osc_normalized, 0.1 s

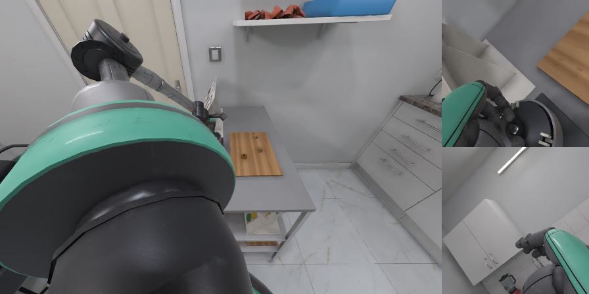R 511 -246 642, 82 57 4, 51 -76 40, 96, tips 15 -12 123, 21 106 124, 4 106 125, -13 107 122, -28 104 102. L 292 690 97, 0 0 -100, -64 -77 0, 11, tips 17 -28 107, 18 -64 107, 6 -45 63, -10 -43 56, -22 -41 51. Base. Head 63 40. Camera 53 76 568, 33 69 -65, 89 -45 -3

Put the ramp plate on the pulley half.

[0.000, 0.000, 0.000, 0.000, 0.000, 0.000, -1.00, 0.000, 0.000, 0.000, 0.000, 0.000, 0.000, 0.000, 0.000, 0.000, 0.000, 0.000, 0.000, 0.000, 0.000, 0.000, 0.000, 0.000, -0.015, 0.000, 0.000, 0.000, 1.00, 0.000, 0.000, 0.000, 0.000, 0.000, 0.000, 0.000, 0.000, 0.000, 0.000, 0.000, 0.000, 0.000, 0.000, 0.000, 0.000, 0.000, 0.000, 0.000, 0.000]
